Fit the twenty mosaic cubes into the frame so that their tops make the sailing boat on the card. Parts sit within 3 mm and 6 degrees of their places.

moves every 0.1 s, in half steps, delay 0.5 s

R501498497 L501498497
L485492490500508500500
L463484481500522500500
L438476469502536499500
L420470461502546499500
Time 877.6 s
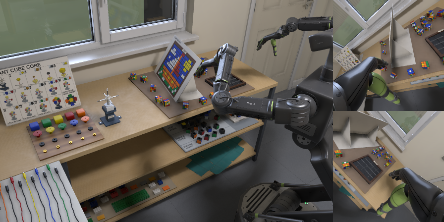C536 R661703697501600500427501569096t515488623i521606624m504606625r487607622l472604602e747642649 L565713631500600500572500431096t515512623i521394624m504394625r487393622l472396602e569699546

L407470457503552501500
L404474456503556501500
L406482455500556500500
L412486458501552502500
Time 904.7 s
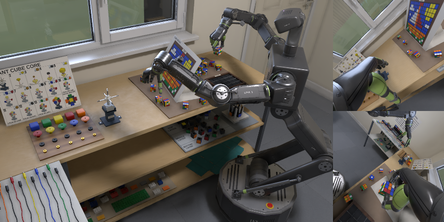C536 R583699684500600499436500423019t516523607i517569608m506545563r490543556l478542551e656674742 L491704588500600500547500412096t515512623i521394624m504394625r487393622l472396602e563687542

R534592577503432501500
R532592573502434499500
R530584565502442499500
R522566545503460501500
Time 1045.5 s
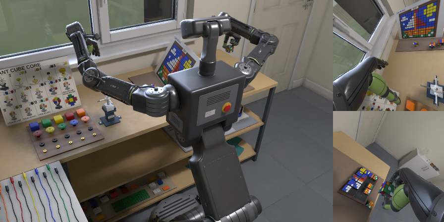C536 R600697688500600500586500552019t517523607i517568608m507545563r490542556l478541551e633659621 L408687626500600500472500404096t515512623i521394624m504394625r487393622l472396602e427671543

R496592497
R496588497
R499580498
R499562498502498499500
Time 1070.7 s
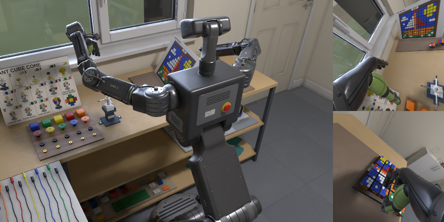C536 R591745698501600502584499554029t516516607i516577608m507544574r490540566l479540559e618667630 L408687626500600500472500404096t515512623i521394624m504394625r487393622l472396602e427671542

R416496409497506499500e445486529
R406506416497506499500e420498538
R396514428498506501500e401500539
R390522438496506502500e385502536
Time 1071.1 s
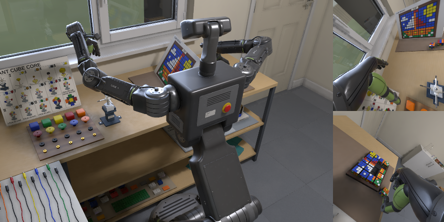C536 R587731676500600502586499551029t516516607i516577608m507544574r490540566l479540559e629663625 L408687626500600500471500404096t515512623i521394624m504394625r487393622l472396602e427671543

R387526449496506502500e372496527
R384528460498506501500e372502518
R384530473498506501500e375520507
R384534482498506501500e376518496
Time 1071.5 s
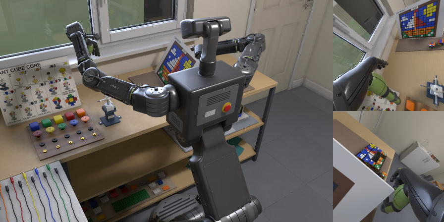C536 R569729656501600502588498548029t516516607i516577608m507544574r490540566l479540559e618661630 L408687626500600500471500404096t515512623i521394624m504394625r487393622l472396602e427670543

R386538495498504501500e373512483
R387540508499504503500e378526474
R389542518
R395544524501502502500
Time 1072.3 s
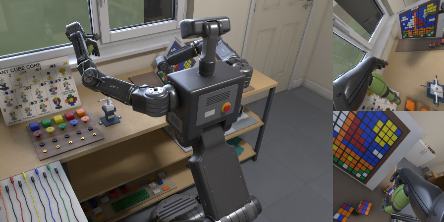C536 R519744644501600500592499539029t516516607i516577608m507544574r490540566l479540559e564665633 L407687626500600500472500404096t515512623i521394624m504394625r487393622l472396602e427671542

R502522504
hold
hold
hold
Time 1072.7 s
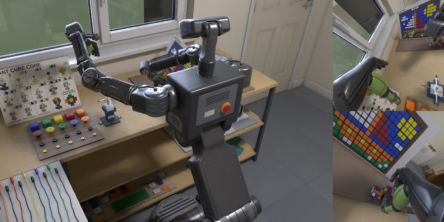C536 R497754649500600500592500538029t516516607i516577608m507544574r490540566l479540559e543678622 L407687626500600500472500404096t515512623i521394624m504394625r487393622l472396602e427671542

R502498499
hold
R502506499
R503518501501498502500e498524492
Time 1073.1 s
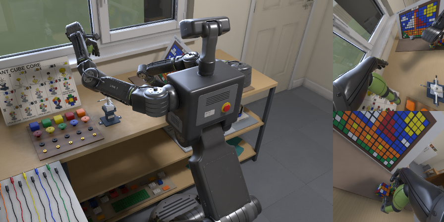C536 R495759650500600500592500538029t516516607i516577608m507544574r490540566l479540559e540685619 L407687626500600500472500404096t515512623i521394624m504394625r487393622l472396602e427671542

R503524501e499532489
R504522500e493526488
R504512498e493516490
hold
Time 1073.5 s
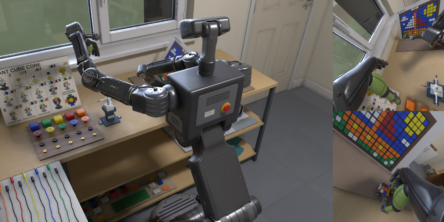C536 R495759650500600500592500538029t516516607i516577608m507544574r490540566l479540559e540685619 L407687626500600500472500404096t515512623i521394624m504394625r487393622l472396602e427671542

hold
R504498498
hold
hold
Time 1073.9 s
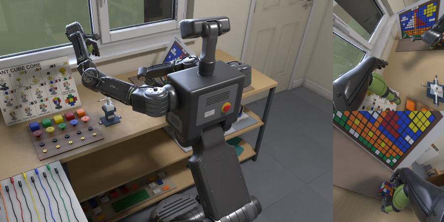C536 R495764650499600500592500539029t516516607i516577608m507544574r490540566l479540559e540689617 L407687626500600500472500404096t515512623i521394624m504394625r487393622l472396602e427671542

hold
R505498497
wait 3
Rt501512500i501488500
hold
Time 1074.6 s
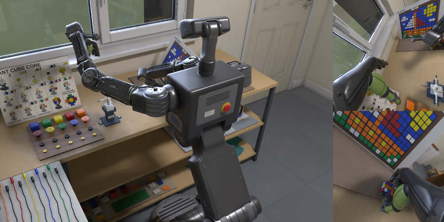C536 R495765650499600500592500539029t516516607i516577608m507544574r490540566l479540559e540690617 L407687626500600500472500404096t515512623i521394624m504394625r487393622l472396602e427671542

Ri501494499
R504498500t500499499
R504498500t500500498i501494497m500500498r500500498l500500499
Rt500504497i502490496m500500497r500500497l500500497
R504478498t500507497i501490496m500500497r500500497
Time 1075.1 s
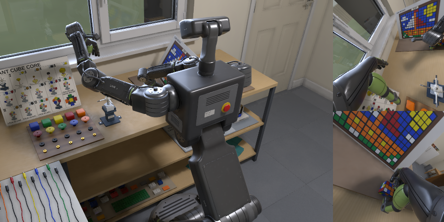C536 R495765650499600500592500539025t516519607i516574608m507544574r490540566l479540559e540690617 L407687626500600500472500404096t515512623i521394624m504394625r487393622l472396602e427671542

R504446498t501509497i502489496m500500497r500500497l501500498
R510424497t501510497m500500497r500500497l501501498
R521416493t500510497m500500497l500500498
R546428489m500500497r500500497l500500498
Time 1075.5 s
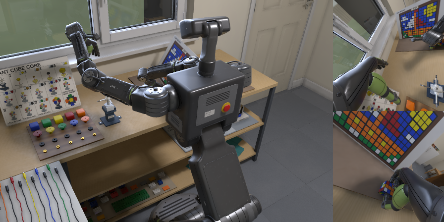C536 R495765650499600500592500539019t517522607i517569608m507544573r490540565l479540559e540690617 L407687626500600500472500404096t515512623i521394624m504394625r487393622l472396602e427671542

R577446484500498500500e580462548
R601460478m500500497r500501497l500501498e591442547
R617462477500498500500e598418539 Le503500505
R625462479497498499500e597408525
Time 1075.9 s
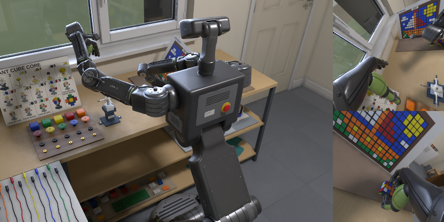C536 R496755650499600501592500539018t517523607i517568608m507544569r490540561l479540555e543685621 L407687626500600500471500404096t515512623i521394624m504394625r487393622l472396602e427671542

R629464488496498497500m500501498r500501499l500501499e605422514
R631466499499498498500e619452507
R630470515499496498500e626472499
R629474529r499501499l500500499e625484488
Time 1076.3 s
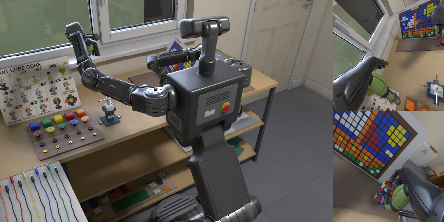C536 R511742647499600501592501540018t517523607i518568608m507544566r490540558l479540553e561674632 L407687626500600500471500404096t515512623i521394624m504394625r487393622l472396602e427670542

R624478543499496498500e624490477
R619480554499494498500
R612486565
R605494574501496497500
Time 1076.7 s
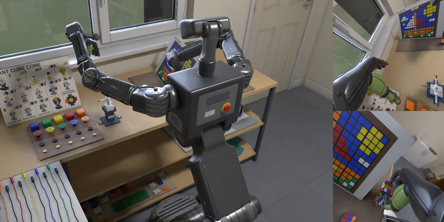C536 R538735644499600501591501542019t517523607i518568608m507545563r490542557l478542552e585658636 L407687626500600500472501404096t515512623i521394624m504394625r487393622l472396602e427671543

R597504584501494497500
R590514593
R581526597502496499500
R573536599502496499500
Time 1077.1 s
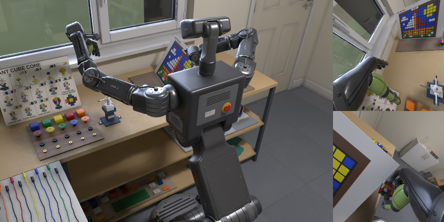C536 R566730654499600500589501546019t517523607i518568608m507545563r490542556l478542551e614656631 L408687626500600500471500404096t515512623i521394624m504394625r487393622l472396602e427671543

R567542600502496499500
R562546600502496499500
R556550597503496501500
R547548584504496500500
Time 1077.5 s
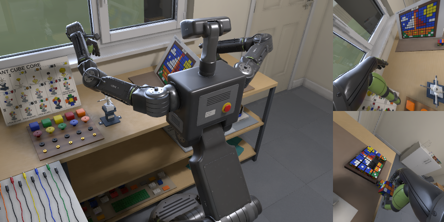C536 R587731672500600499587501548019t517523607i518568608m507545563r490542556l478542551e629660624 L408687626500600500472500404096t515512623i521394624m504394625r487393622l472396602e427671543

R529540555
R512528527
R503514510
hold
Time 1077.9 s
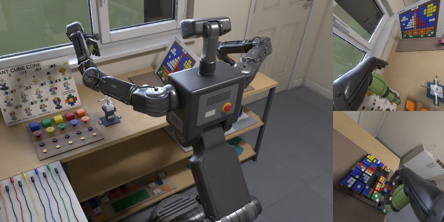C536 R603741694500600498586501551019t517523607i518568608m507545563r490542556l478542551e627665626 L408687626500600500472500404096t515512623i521394624m504394625r487393622l472396602e427671543

hold
hold
hold
hold
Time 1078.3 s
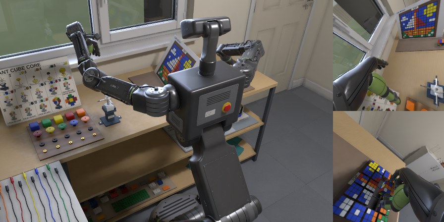C536 R611750708500600499585501553019t517523607i518568608m507545563r490542556l478542551e620671630 L408687627500600500472500404096t515512623i521394624m504394625r487393622l472396602e427671543

R496496497
R494496497
hold
hold
hold
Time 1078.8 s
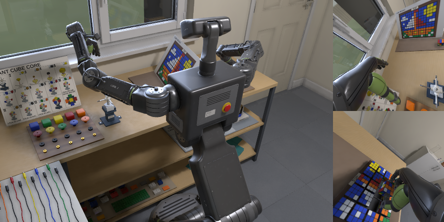C536 R611751708500600500585500553019t517523607i518568608m507545563r490542556l478542551e619671630 L408687626500600500472500404096t515512623i521394624m504394625r487393622l472396602e427671543

R502506495501500502500
R503516494503500501500
R502522495503500501500
R501526497
R499526498
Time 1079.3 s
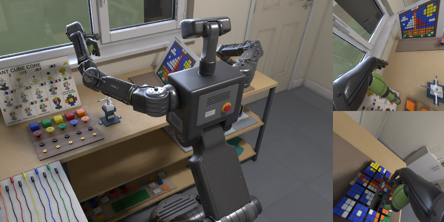C536 R610751708500600500585500553019t517523607i518568608m507545563r490542556l478542551e619671630 L408687626500600500472500404096t515512623i521394624m504394625r487393622l472396602e427671543

R498524496
R501520497
R501516497
R499508498
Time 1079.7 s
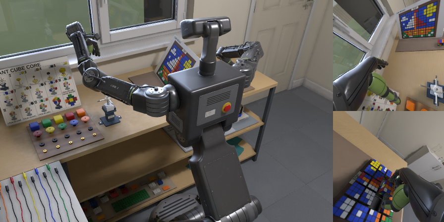C536 R610754708499600501585500553019t517523607i518568608m507545563r490542556l478542551e619673630 L408687626500600500472500404096t515512623i521394624m504394625r487393622l472396602e427671543

R498504496
hold
hold
Rt501507497i501491497
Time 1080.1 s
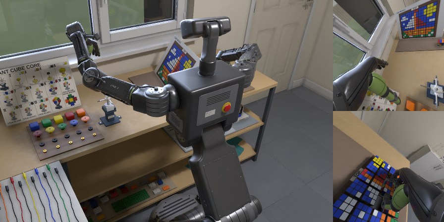C536 R611761708499600501585500553019t517523607i518568608m507545563r490542556l478542551e617676631 L408687626500600500472500404096t515512623i521394624m504394625r487393622l472396602e427671543

Rt500502499i500497499
Rt500499500i500501500
Rt499496500i500503500
Rt499494501i500505500
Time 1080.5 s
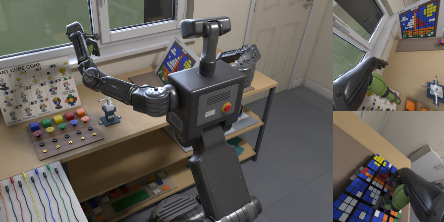C536 R610762708499600501585500553019t517523607i518568608m507545563r490542556l478542551e616677631 L408687626500600500472500404096t515512623i521394624m504394625r487393622l472396602e427671543

Rt498493500i499509499m500499505r500500503l501499504
Rt499497500i499506500m500499506r500499504l500499503
Rm500500506r500498507l501498506
Rm500500506r500500504l500499503
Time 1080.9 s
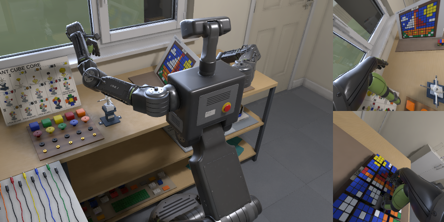C536 R610762708499600501585500553020t517522607i517570608m507545563r490542556l478542551e616677631 L408687626500600500472500404096t515512623i521394624m504394625r487393622l472396602e427671543

Rm500500505r500501503l500500503
R501494497r500500502l500500502
R500474496r500500502
R497452490500502500500m500500501l501500501e512474498
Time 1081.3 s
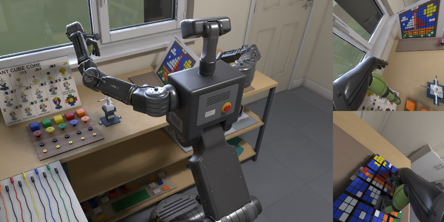C536 R610762708499600501585500553030t516516607i516578608m507544568r490542559l478541554e616677631 L408687626500600500472500404096t515512623i521394624m504394625r487393622l472396602e427671543

R495450473500506500500r500499501l501500501e521468493
R492460450500510500500r500499501e532472488
R486474426499514498500e535480486
R482486410497518499500e534490482
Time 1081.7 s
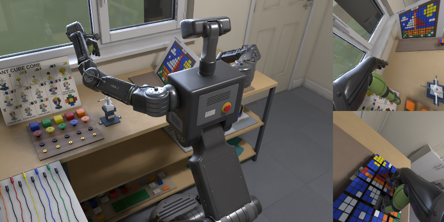C536 R611762708499600501585500553030t516516607i516578608m507544573r490541564l478540558e616677631 L408687626500600500472500404096t515512623i521394624m504394625r487393622l472396602e427671543

R480496402497522499500e530496484
R479504405497522499500e521498489
R482514419497518499500e512504496
R486522435498514501500e504510498
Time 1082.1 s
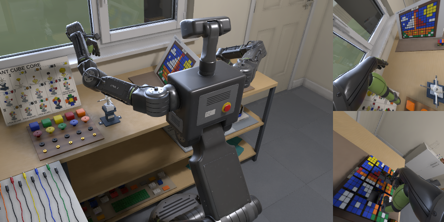C536 R609753700499600502588500548030t516516607i516578608m507544574r490541565l479539559e623671629 L408687626500600500471500404096t515512623i521394624m504394625r487393622l472396602e427671543

R492528459498508501500e501520497
R497528481
R501518493
hold
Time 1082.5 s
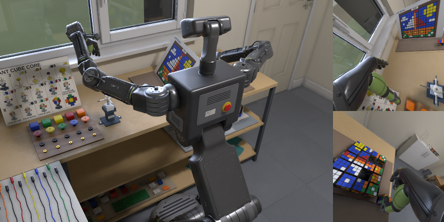C536 R605753680500600501594500534030t516516607i516578608m507544574r490540566l479539559e630669624 L408687626500600500472500404096t515512623i521394624m504394625r487393622l472396602e427670543

R499498498
hold
R499500498
R499512498
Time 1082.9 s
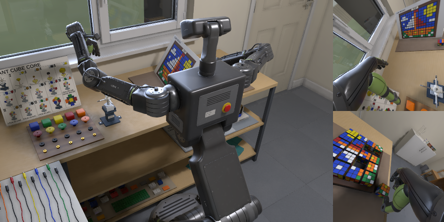C536 R603759673500600500596500529030t516516607i516578608m507544574r490540566l479539559e631672624 L408687626500600500472500404096t515512623i521394624m504394625r487393622l472396602e427671543

R500524500
R500524500
R499516498
R499506498500500500500
hold
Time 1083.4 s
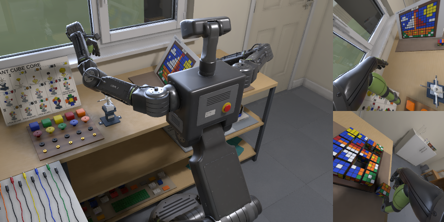C536 R603760673500600500596500529030t516516607i516578608m507544574r490540566l479539559e630672624 L408687626500600500471500404096t515512623i521394624m504394625r487393622l472396602e427671543

hold
Rt501506500i500495500
R501496497t502513499i501489500
Ri502488500
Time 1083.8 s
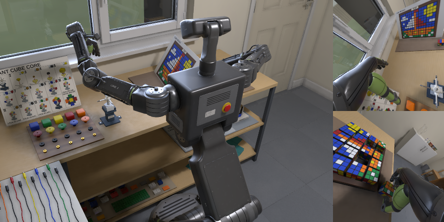C536 R603765673500600500596500529030t516516607i516578608m507544574r490540566l479539559e628674625 L408687626500600500472500404096t515512623i521394624m504394625r487393622l472396602e427671543

Rt500501499i500499499
Rt500503498i501497497m500500497r500500498l500500498
Rt500507497i501493496r500500497
R499492498m500500497r500500497l501500497
R499466498t501510497i501490497m500500497r500500497
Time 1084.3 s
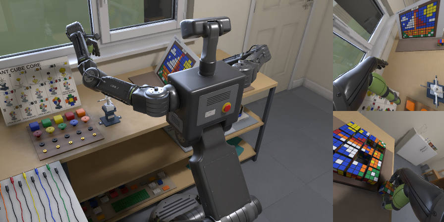C536 R603765673500600499596500529018t517524607i517571608m507544574r490540566l479539559e628674625 L408687626500600500472500404096t515512623i521394624m504394625r487393622l472396602e427671543

R501436497m500500497r500500497l501501498
R502420499500496500500m500500497l500500498
R505424504500488500500m500500497r500501497l500500498
R512448518500468500500m500500497l500500498e528484481
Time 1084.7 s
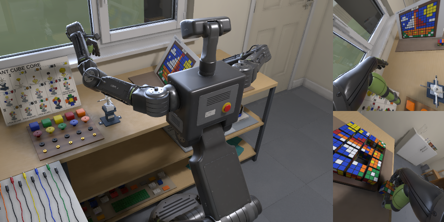C536 R603765673500600499596500529018t517524606i517570607m507544571r490540563l479540557e628674625 L408687626500600500472500404096t515512623i521394624m504394625r487393622l472396602e427671543

R520474530499448498500e533490473
R523488535502438499500m500500497r500501498l500501498e539498468
R525492539502434499500e541504462
R527492538502432499500e539506463
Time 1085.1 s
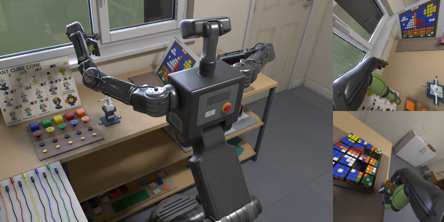C536 R603751674499600500595501532018t517525606i517570607m507544568r490540560l479540555e633671622 L408687626500600500471500404096t515512623i521394624m504394625r487393622l472396602e427671543

R527494538502432499500m500501499r500501499l500501499e535506463
R525496539501432502500e527506470
R525496539501432502500e521504475
R524498537501434502500e513502486
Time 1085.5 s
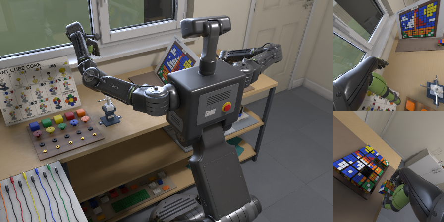C536 R608746681500600499575501566018t517525607i517570607m507544564r490542557l478541552e641669616 L408687626500600500472500404096t515512623i521394624m504394625r487393622l472396602e427670543

R523500535501438502500e503500496
R521500532503444501500e497500504
R517500527503452501500e490500512
R515500524502458499500
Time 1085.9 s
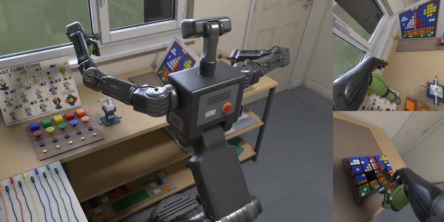C536 R613746690500600499532501595018t517525607i517570607m507545563r490543556l478542551e648670609 L408687626500600500472500404096t515512623i521394624m504394625r487393622l472396602e427671543

R517500523502458499500
R517502523500458500500
R514504522501460502500
R508508516503470501500e473528526
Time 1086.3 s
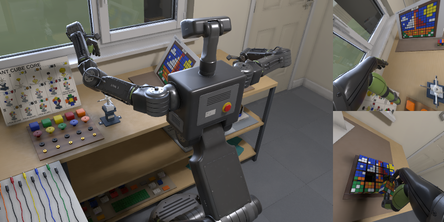C536 R618747697500600499488501599018t517525607i517570607m507545563r490543556l478542551e649670607 L408687626500600500471500404096t515512623i521394624m504394625r487393622l472396602e427670543

R504514507503482501500
R502512499502492499500
hold
hold
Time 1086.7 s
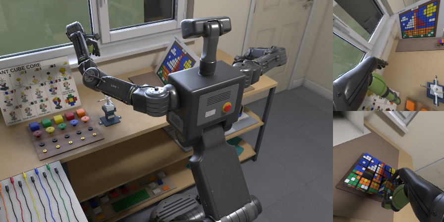C536 R622748703500600499458501591018t517525607i517570607m507545563r490543556l478542551e645671612 L408687626500600500472500404096t515512623i521394624m504394625r487393622l472396602e427671543

R498496496500500500500
hold
R500506496499500503500
R503518494
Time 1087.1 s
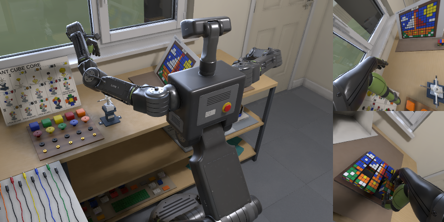C536 R623750706500600500447500585018t517525607i517570607m507545563r490543556l478542551e641675616 L408687626500600500472500404096t515512623i521394624m504394625r487393622l472396602e427671543

R502524495
R500526496
R498526496
R499524498500500500500
R499520498
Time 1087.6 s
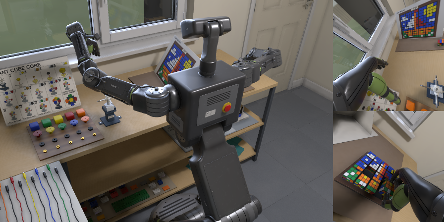C536 R623751705499600500447500585018t517525607i517570607m507545563r490543556l478542551e641676616 L408687626500600500472500404096t515512623i521394624m504394625r487393622l472396602e427671543

R498516496
R500510496
R501504497
hold
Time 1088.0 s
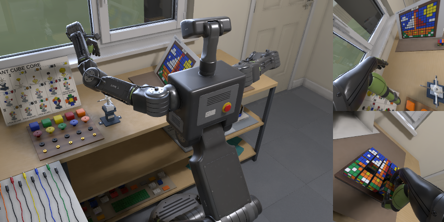C536 R624758705499600500447500585018t517525607i517570607m507545563r490543556l478542551e639679617 L408687626500600500472500404096t515512623i521394624m504394625r487393622l472396602e427671543

R498498496
hold
hold
hold
